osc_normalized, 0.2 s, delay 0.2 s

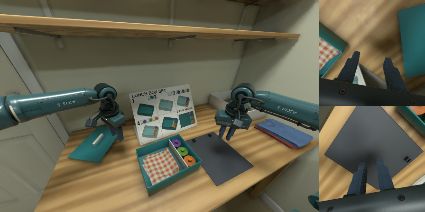R 373 -391 148, 0 0 -100, 50 87 1, 20. L 507 70 146, 1 -1 -100, 79 62 0, 45. Base. Camera 117 -23 500, 84 -23 -49, -26 -97 0

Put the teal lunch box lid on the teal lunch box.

[0.000, 0.000, 0.000, 0.000, 0.000, 0.000, 0.64, 0.229, 0.195, -0.049, 0.008, -0.003, 0.194, 0.19, 0.000, 0.000, 0.000]
